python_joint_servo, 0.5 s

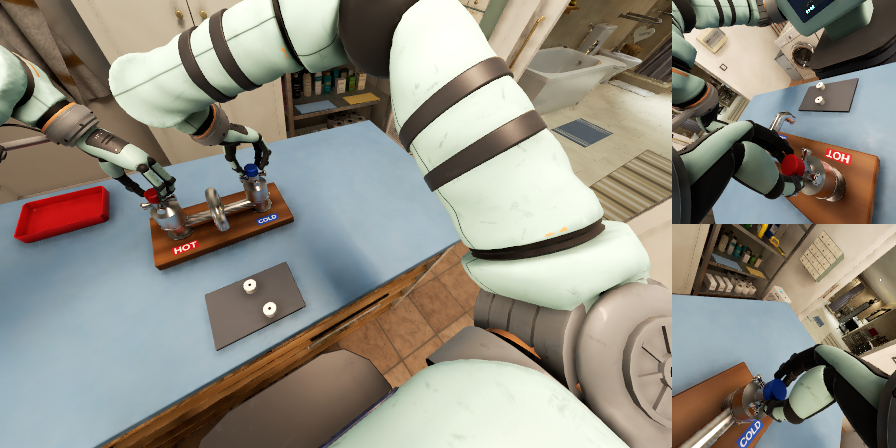R joints 127 30 -115 78 140 -112 173, 558 -94 145, 0 0 -100, 27 -96 0, 27, tips 12 19 104, 20 59 105, 6 59 105. L joints 92 39 -60 59 157 -113 -40, 560 85 144, 0 1 -100, 49 87 0, 25, tips 12 -20 105, 20 -58 106, 5 -58 106. Torso joints 211. Base. Camera 150 -40 465, 49 -36 -79, -49 -87 8
right.servo_j([2.222, 0.516, -1.999, 1.359, 2.451, -1.962, 3.027])
right.gripper.move(0.027)
right.move_thumb(0.012, 0.019, 0.104)
right.move_index(0.020, 0.059, 0.105)
right.move_middle(0.006, 0.059, 0.105)
left.servo_j([1.605, 0.686, -1.049, 1.031, 2.737, -1.973, -0.703])
left.gripper.move(0.025)
left.move_thumb(0.012, -0.020, 0.105)
left.move_index(0.020, -0.058, 0.106)
left.move_middle(0.005, -0.058, 0.106)
torso.move(0.211)
base.move(0.000, 0.000, 0.000)

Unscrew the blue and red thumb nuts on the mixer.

right.servo_j([2.222, 0.515, -1.998, 1.357, 2.451, -1.963, 3.026])
right.gripper.move(0.007)
right.move_thumb(0.013, 0.028, 0.103)
right.move_index(0.020, 0.051, 0.104)
right.move_middle(0.006, 0.053, 0.104)
left.gripper.move(0.006)
left.move_thumb(0.013, -0.030, 0.102)
left.move_index(0.020, -0.050, 0.104)
left.move_middle(0.005, -0.050, 0.103)
